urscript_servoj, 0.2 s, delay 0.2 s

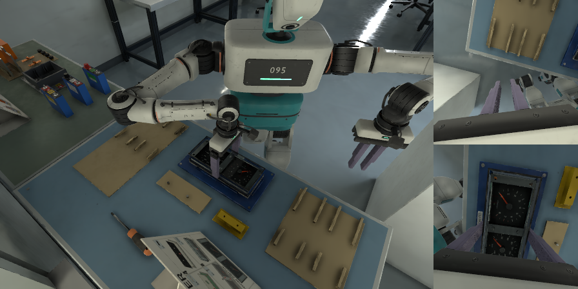R joints 80 47 -84 137 85 -94 35, 295 -153 46, 0 0 -100, 82 -58 0, 112. L joints 117 64 -105 125 -75 91 -131, 359 261 136, 0 0 -100, -20 -98 0, 26. Torso joints 299. Base. Camera 809 -180 748, -65 -1 -76, -2 100 1
servoj([1.4026, 0.8133, -1.4604, 2.3893, 1.4858, -1.6434, 0.6092]) # right
rq_move(33) # right
servoj([2.0350, 1.1102, -1.8281, 2.1800, -1.3147, 1.5871, -2.2936]) # left
rq_move(204) # left
set_torso([0.299])
set_base([0.000, 0.000, 0.0000])

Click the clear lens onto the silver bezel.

servoj([1.3871, 0.8129, -1.4748, 2.3850, 1.4570, -1.6368, 0.6071]) # right
rq_move(56) # right
servoj([2.0342, 1.1074, -1.8285, 2.1776, -1.3147, 1.5867, -2.2936]) # left
set_base([0.000, 0.000, -0.0001])
